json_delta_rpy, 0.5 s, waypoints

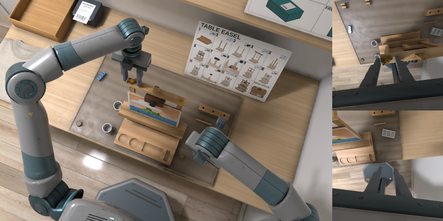R 424 -181 366, 0 0 -100, -20 -98 0, 34. L 578 171 358, -21 -2 -98, 8 -100 0, 44. Camera 235 -135 1455, 25 12 -96, 43 -90 0

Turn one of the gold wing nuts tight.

{"right": {"position": {"x": 0.3, "y": 0.9, "z": -0.1}, "rotation": {"roll": 0.0, "pitch": -0.4, "yaw": -0.2}}, "left": {"position": {"x": 0.3, "y": 0.7, "z": 0.2}, "rotation": {"roll": 11.7, "pitch": -5.9, "yaw": 63.9}}}
